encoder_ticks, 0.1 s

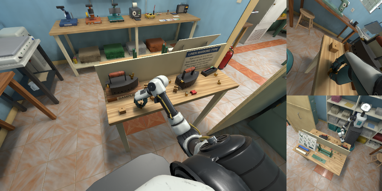R joints 14 23 111 53 -94 -40, 452 -236 29, 0 0 -100, 53 85 0, 5, tips 15 35 124, 24 55 125, 6 55 125, -10 40 65, -21 39 59. Torso joints 354. Base. Head -29 47. Camera 76 -42 613, 57 -32 -75, -48 -88 1
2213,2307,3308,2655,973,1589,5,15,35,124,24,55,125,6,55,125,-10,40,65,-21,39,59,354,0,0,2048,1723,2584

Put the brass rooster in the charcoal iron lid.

2215,2312,3313,2660,969,1596,0,17,52,118,22,48,122,5,48,121,-10,40,62,-20,40,56,354,0,0,2048,1723,2584
